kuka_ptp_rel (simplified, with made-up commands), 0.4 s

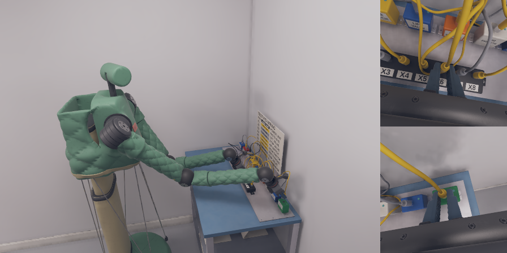R joints 39 -10 32 80 -11 -77 -30, 986 -399 120, 57 0 -82, 0 -100 0, 14. L joints 25 -9 -27 86 -13 -81 28, 870 -98 86, 58 0 -82, 0 -100 0, 14. Torso joints 905. Base. Camera 362 -1459 1135, 9 90 -42, 99 -13 -7

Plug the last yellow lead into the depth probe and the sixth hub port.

R: GRIP(0.0)
L: PTP_REL {A1 -0.11, A2 0.02, A3 0.04, A4 -0.69, A5 -0.05, A6 0.78, A7 0.13}
L: GRIP(0.0)
